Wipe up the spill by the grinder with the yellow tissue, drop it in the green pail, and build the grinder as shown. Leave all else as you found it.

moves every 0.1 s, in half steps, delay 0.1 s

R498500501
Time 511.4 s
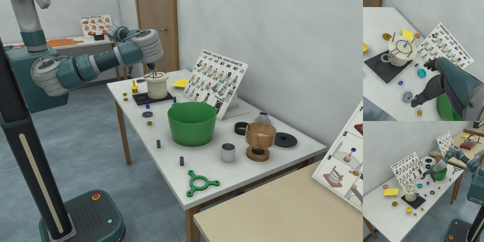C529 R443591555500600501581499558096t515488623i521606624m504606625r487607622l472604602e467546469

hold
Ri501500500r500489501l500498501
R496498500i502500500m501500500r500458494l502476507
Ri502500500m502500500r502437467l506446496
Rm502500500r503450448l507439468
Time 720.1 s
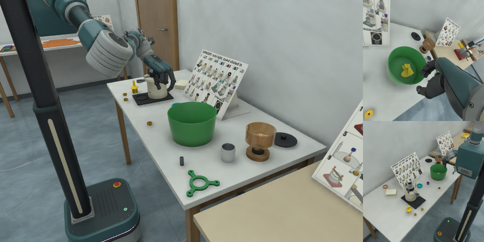C529 R481591481502600501589499455032t514523624i524570625m506570626r490540566l478539559e447536410

R527504390498546501500e483420448
R527506390500546500500
R528510392500546500500
R527522394498546501500
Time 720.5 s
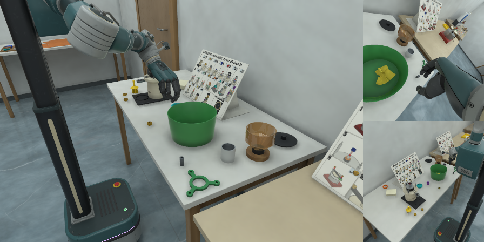C529 R487593457501600501569500428032t514523624i524570625m506570626r490540566l478539559e444520400

R525536400498546501500
R522556410498540501500
R519574423498530501500
R513590442499516498500
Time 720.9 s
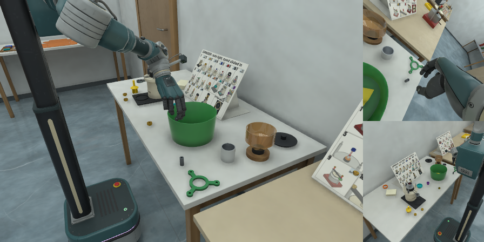C529 R492605438499600500546501411032t514523624i524570625m506570626r490540566l478539559e442517399

R507600461
R501604479
R498598492
R497578499
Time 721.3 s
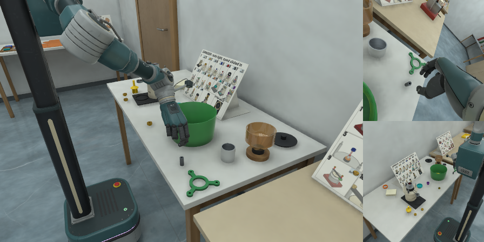C529 R494627432500600500544500410032t514523624i524570625m506570626r490540566l478539559e441530402

R496554502
R496528502
hold
R498500501500500500500
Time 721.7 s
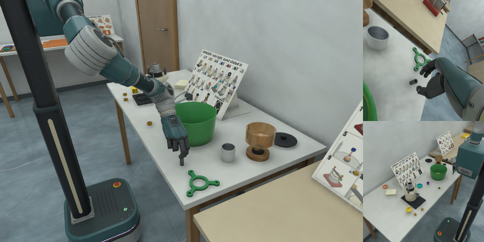C529 R494634432500600500544500410032t514523624i524570625m506570626r490540566l478539559e440535404

hold
R499500503
R505510506
R511520508t501503500i500497500m500497500
R508528507t501505499i500498499m500498499e505520515
R504528503t501509498i500496499m500496498r500500497l501501498
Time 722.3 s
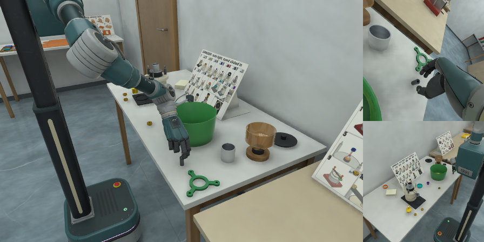C529 R496637433500600500544500410029t515525624i524569625m506569626r490540566l478539559e441539407

R500524500t500504500i500496500m500495500r499500500l500501501
R496516502i500498501m500496501r500500501l500500501
R496506500t500500501i500497501m500497501
Rt500502500i500496500m500495500
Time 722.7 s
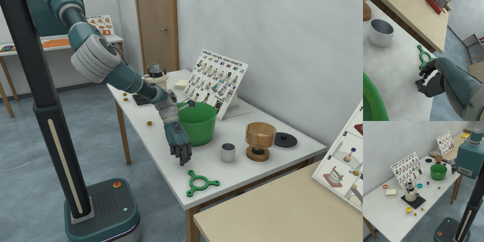C529 R496642433500600500544500410020t515530624i524565625m506564625r490540566l478539559e441541408

Rt500503500i500494500m500495500
Rt500504500i500494500m500495500
Ri500495500m500495500
R498500501t500499500i500494500m500499500
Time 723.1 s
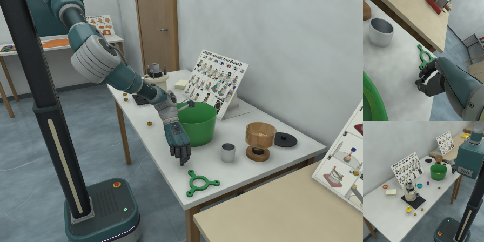C529 R496642433500600500544500410011t515533624i524559626m506559626r490540566l478539560e441541408

Ri500494500
Ri500494500
Rt500505499i499499499m500497499r500500499
Rt501510498i499498498m500495498r500500497l501501498
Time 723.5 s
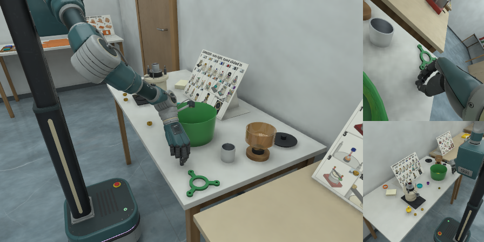C529 R496642433500600500544500410010t515531624i524553626m506558626r490540566l478539560e441541408

Rt501507499i499500499m500496499
Rt501507498r500500497l501500497
Rt500507498i499497499m500496498r500500497l500500498
R497496504t500508498m500495498r500500497l500500498
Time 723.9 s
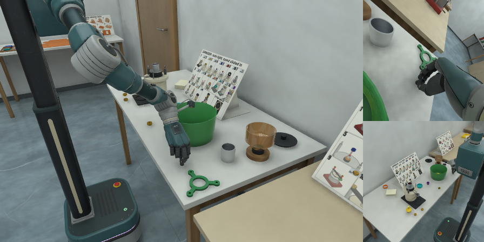C529 R496642433500600500544500410008t516533624i524555626m506558626r490540563l479539557e441541408

Rt500507498i499496498r500500497l500500498
R498498501r500500497l501501498
hold
Rr500501498l500501498
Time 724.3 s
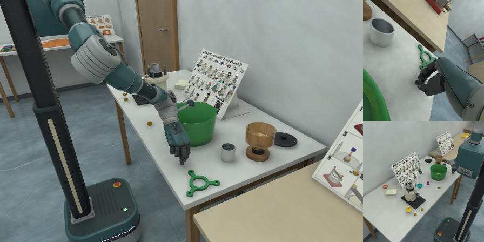C529 R496642433500600500544500410008t516533624i523554625m506558626r490540559l479540554e441541408

R496486502500498500500
R497466504500494500500
R487448513500478500500r499501499l500501499
R468440534500458500500
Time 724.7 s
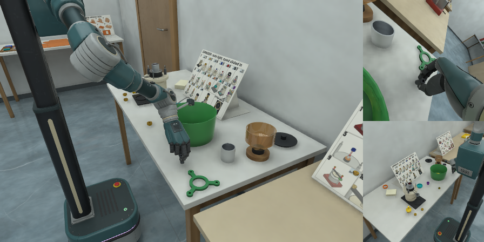C529 R496638433500600500547500412008t516533624i523554625m506557626r490541558l479541553e441536405

R450444552500444500500
R441454566501438502500t500509497m500494497r500501499l500500499
R435466571501436502500t500510497
R436468573501436502500t500511497i499496499m499493497r500501499
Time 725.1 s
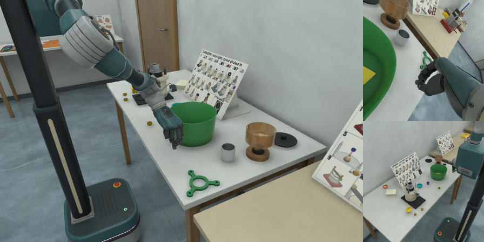C529 R485627445500600500578500438007t516533624i523554625m507557626r490542557l478542552e439527400

R434470574501438502500
R434470574500438500500
R434470574502436499500
R436468573503436501500
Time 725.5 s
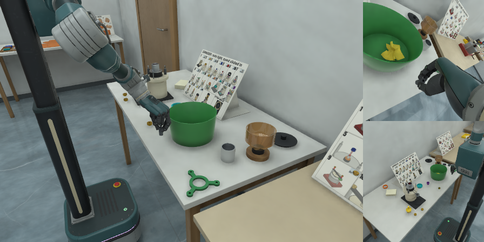C529 R472620460500600499598500479007t516534624i523555625m506557626r490543556l478542551e438524398

R436470573501438502500
R438470576501438502500
R441470579501436502500t499508497m500494497
R448468583501436502500t499509497e512500505
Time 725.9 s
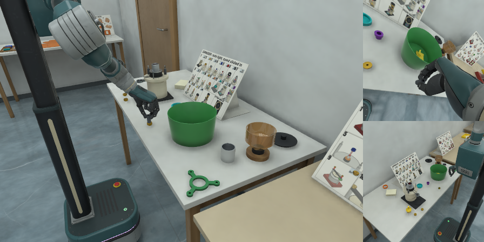C529 R459614476500600499597500525007t516534624i523555625m506557626r490543556l478542551e437523398

R454468586501438502500t499510497m500493497
R462468589501438502500
R467470591501436502500t500509498i500497499m500494498
R475468596503436501500t500510497m500494497
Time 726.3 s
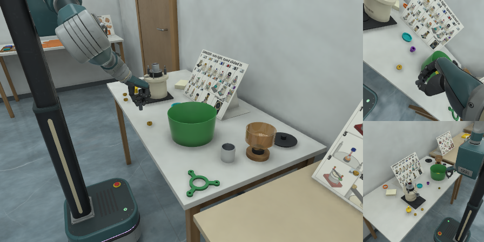C529 R450607494500600499575501566007t515534624i523554625m506557626r490543556l478542551e441528402

R482470597503436501500t500511497m500493497
R492470598501436502500
R498472598501436502500
R505472598501436502500e571516574
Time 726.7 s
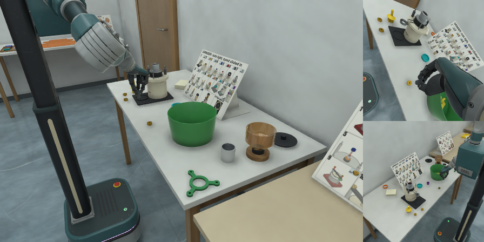C529 R447600514500600500537500593007t515534624i524554625m506557626r490543556l478542551e451537413

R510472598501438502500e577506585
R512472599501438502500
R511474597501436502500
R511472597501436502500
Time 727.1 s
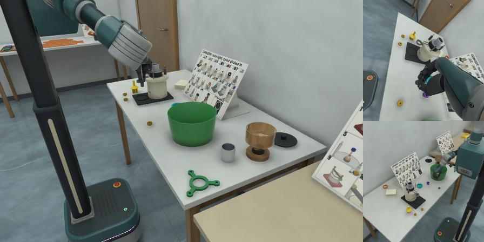C529 R449595535500600500492500600007t515534624i524554625m506557626r490543556l478542551e467538433

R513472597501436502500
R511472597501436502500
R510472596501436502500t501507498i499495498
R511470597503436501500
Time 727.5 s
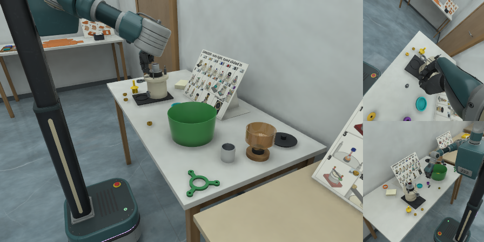C529 R452590552500600499453500588000t515542622i524552625m506552623r490543556l478542551e475535452

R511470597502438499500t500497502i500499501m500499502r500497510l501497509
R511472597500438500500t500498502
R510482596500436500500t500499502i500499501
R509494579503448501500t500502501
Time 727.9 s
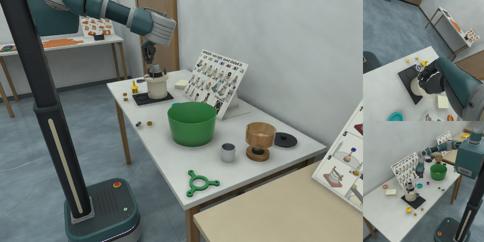C529 R455584573500600499419500558000t515540624i524551625m506551625r490540564l479539558e478533481

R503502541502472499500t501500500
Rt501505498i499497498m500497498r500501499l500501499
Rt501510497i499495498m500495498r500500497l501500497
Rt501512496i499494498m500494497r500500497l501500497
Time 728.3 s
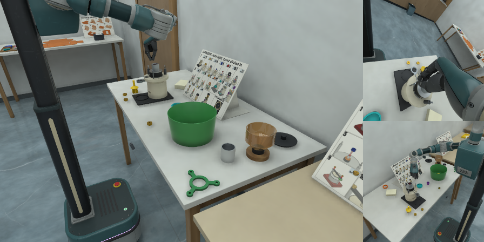C529 R456584583500600500407500537000t515541624i523550625m506550625r490540565l479539559e475532497

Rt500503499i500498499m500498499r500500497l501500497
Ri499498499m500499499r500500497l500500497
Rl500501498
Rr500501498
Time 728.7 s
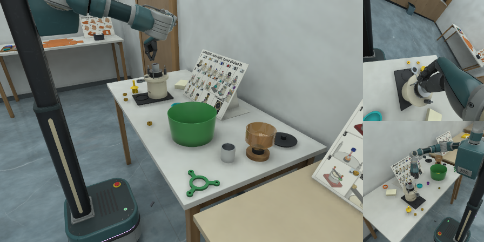C529 R456584583500600500407500537000t515541624i524550625m506550625r490540561l479539555e475532496

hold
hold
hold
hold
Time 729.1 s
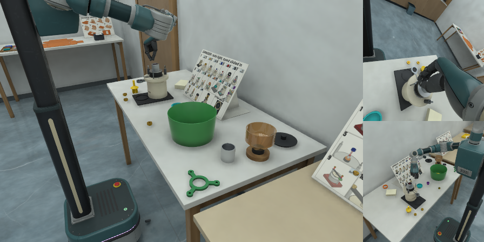C529 R456584583500600500407500537000t515541624i524550625m506550625r490541560l479540555e475532496

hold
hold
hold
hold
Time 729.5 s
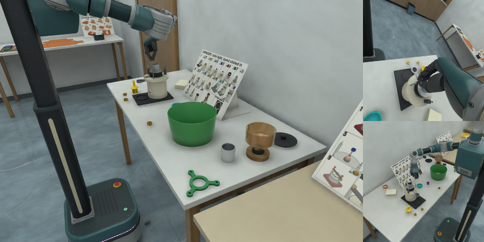C529 R456584583500600500407500537000t515541624i524550625m506550625r490541560l479540555e475532496

R507496483500502500500
R521492462500504500500t500498500i500503500m500504500r500500502l500500501
R538488438500508500500t500489501i501512501m500513501r500499503l500500503
R546486423500510500500t500483501i501516501m500514501r500498503
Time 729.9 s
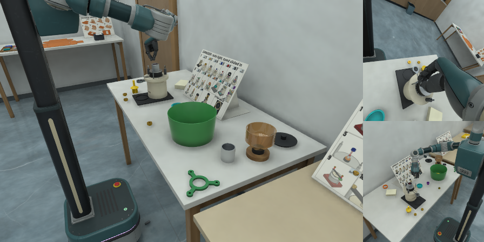C529 R459583578500600500408500539000t515541624i524552625m506552625r490541561l479540555e477532488

R552486413500510500500t500485500i500516500m500516500r500499503l500500503e518488412
R555484409500510500500e515484410
R557482408500512500500e508486411
R555484409498512501500r500501501l500499501e503484413
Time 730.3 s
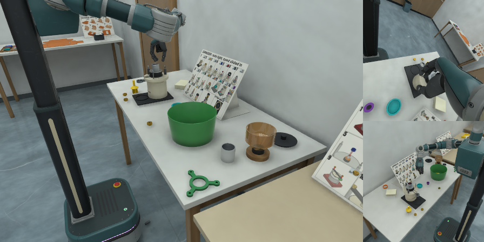C529 R471580559500600501411500546030t515524624i524569625m506570625r490539565l479540559e480529469

R555484409498510501500i500501500r500501501
R557484408498510501500
R557484408500512500500
R556484407500512500500
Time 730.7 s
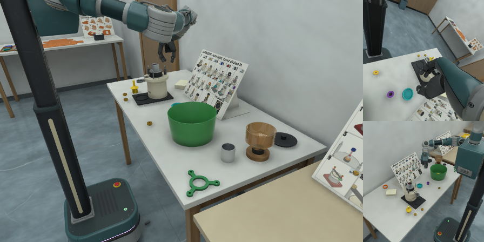C529 R484576539500600500415500553032t515524624i524570625m506571625r490540566l478539560e479526451

R557482408500512500500
R557484408498512501500e485478440
R555484409497510499500e486474446
R555482409499510498500e486474451
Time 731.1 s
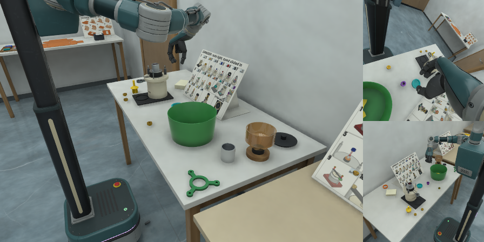C529 R495574522500600501420499560032t515524624i524570625m506571625r490540566l478539560e476523440

R555482409500512500500
R557482408500512500500
R557484408500510500500
R557484408497510499500
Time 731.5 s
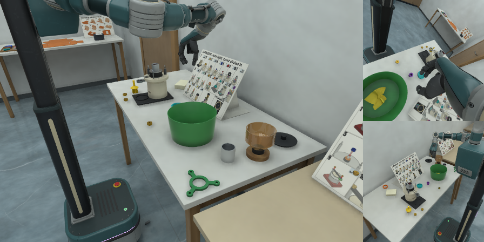C529 R509570500500600501426500567032t515524624i524570625m506571625r490540566l478539560e472518429

R557484408497512499500
R556486411500512500500
R550500417500510500500e498490496
R543516429499510498500e504494504
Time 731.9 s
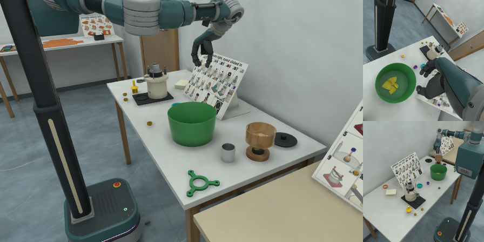C529 R522567480500600501431499573032t515524624i524570625m506571625r490540566l478539560e471516426

R525532456
R507538483497504499500
R499526498
hold
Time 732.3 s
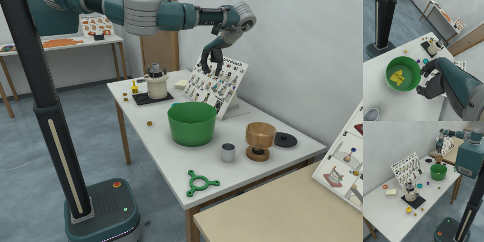C529 R527574472500600500435500576032t515524624i524570625m506571625r490540566l478539560e471517427

hold
hold
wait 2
R495498503
hold
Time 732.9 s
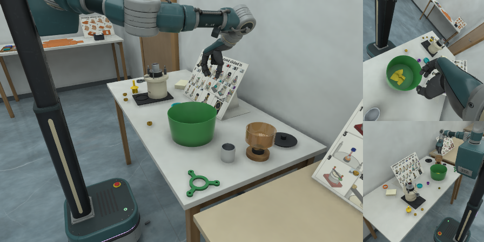C529 R527574472500600500435500576032t515524624i524570625m506571625r490540566l478539560e471517427

hold
hold
R490478498
R481458494
R457446481
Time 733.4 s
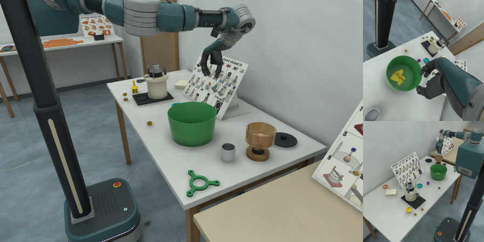C529 R526572472500600500435500576032t515524624i524570625m506571625r490540566l478539560e470516424

R431448470
R409460459
R398476453
R395490452501500502500
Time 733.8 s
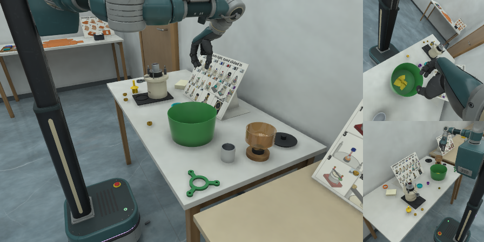C529 R511562465501600499435501576032t515524624i524570625m506571625r490540566l478539560e457510408

R394496455
R393498453
R393498453
R398500453e413446457
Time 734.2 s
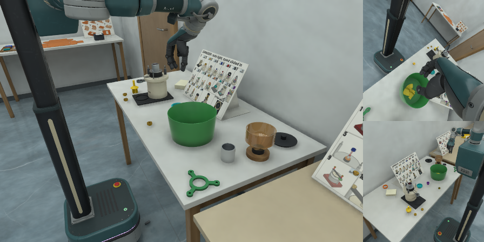C529 R490562454501600499435501576032t515524624i524570625m506571625r490540566l478539560e438499395

R407500458e418454467
R426500468
R446502478
R468514489494500505500
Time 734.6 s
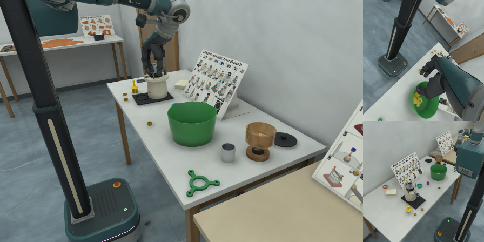C529 R472562446501600500434501576032t515524624i524570625m506571625r490540566l478539560e424491390

R482528500487500509500
R486546507477498512500
R479562508468498512500
R472578512459498512500
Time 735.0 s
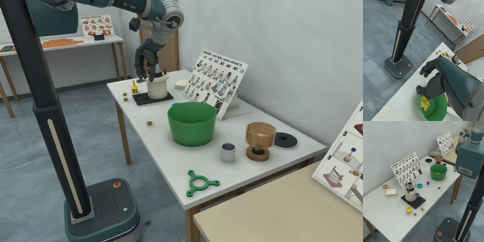C529 R468569445494599488434506575032t515524624i524570625m506571625r490540566l478539560e430493391

R467586515454496510500
R466588517452496507500
R466586522455496500500
R464582527459496494500
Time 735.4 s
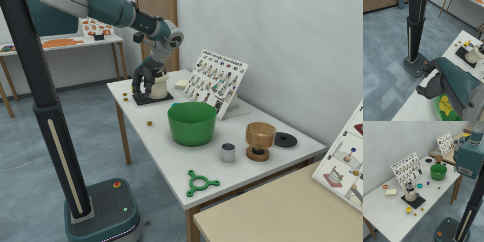C529 R461587447489589456432525569032t515524624i524570625m506571625r490540566l478539560e443505398

R462576531463496489500
R462572535469498484500
R461570542474498480500
R458568550479498477500
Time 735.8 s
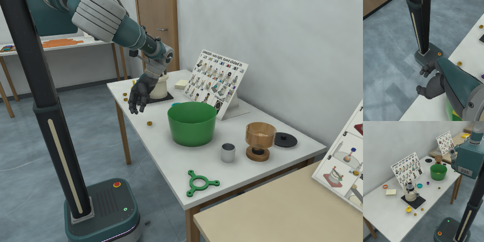C529 R454603453496576435434547558032t515524624i524570625m506571625r490540566l478539560e452520406

R456564558485500474500
R452560565490502471500e523566554
R449556568496502471500
R448548574503504471500
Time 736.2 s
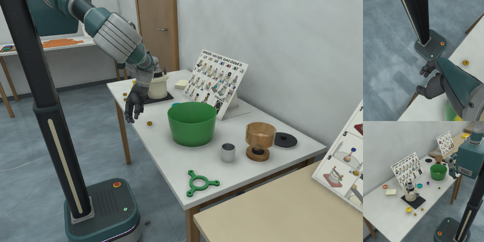C529 R446617465509568427444564553032t515524624i524570625m506571625r490540566l478539560e457535418

R445542577507506474500
R443534578512508476500
R441528579515510477500
R440522580519512479500
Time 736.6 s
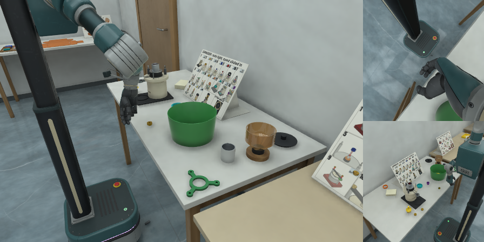C529 R435625482518570431460570560032t515524624i524570625m506571625r490540566l478539560e456549429

R440518580521514480500
R440510580523516484500
R438504581525516487500
R438498581528516488500e473544539
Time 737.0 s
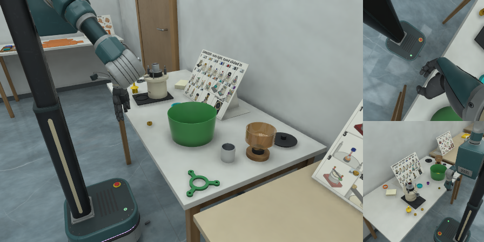C529 R423628499520577440476564573032t515524624i524570625m506571625r490540566l478539560e450561438

R437492579529518490500
R436486577529518492500
R436482577529518494500
R438478576530520498500
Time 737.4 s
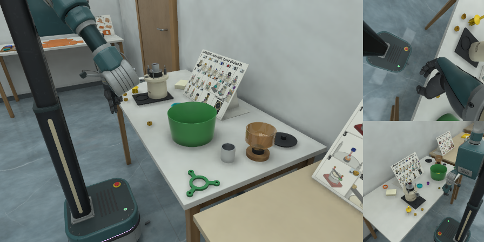C529 R409627516518587454490548587032t515524624i524570625m506571625r490540566l478539560e442570447

R440472575531522500500
R440466571532522502500
R440462571530522502500e455528530
R443456569531520504500e456524529
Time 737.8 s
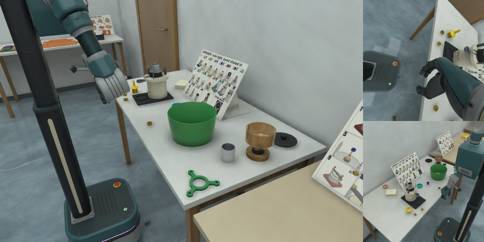C529 R397620532511595472505527596032t515524624i524570625m506571625r490540566l478539560e432577453

R444454567532520506500e453522526
R450456557529520508500
R458460546524518508500
R471468535519512506500
